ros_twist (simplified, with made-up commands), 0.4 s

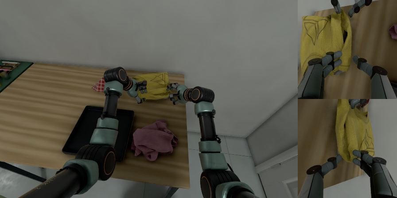R 671 -122 872, 66 40 -63, 66 9 75, 26, tips 0 -22 145, 12 21 147, -12 21 147. L 653 28 875, 33 -45 -83, -94 -2 -35, 26, tips 0 22 146, 12 -21 146, -12 -21 147. Base. Head 0 49. Camera 132 0 1442, 66 0 -75, 0 -100 0

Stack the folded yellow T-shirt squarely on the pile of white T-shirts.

right_twist: {linear: {x: -0.040, y: -0.030, z: 0.034}, angular: {x: -0.04, y: 0.12, z: 0.01}}
right_gripper: {position: 0.029}
right_thumb: {thumb_x: 0.000, thumb_y: 0.000, thumb_z: 0.000}
right_index: {index_x: 0.000, index_y: 0.000, index_z: 0.000}
right_middle: {middle_x: 0.000, middle_y: 0.003, middle_z: 0.000}
left_twist: {linear: {x: -0.053, y: 0.008, z: 0.032}, angular: {x: -0.03, y: 0.18, z: 0.00}}
left_gripper: {position: 0.029}
left_thumb: {thumb_x: 0.000, thumb_y: 0.004, thumb_z: 0.000}
left_index: {index_x: 0.000, index_y: -0.003, index_z: 0.000}
left_middle: {middle_x: 0.000, middle_y: 0.000, middle_z: 0.000}
cmd_vel: {linear: {x: 0.000, y: 0.000}, angular: {z: 0.000}}
head: {pan: 0.00, tilt: 0.00}
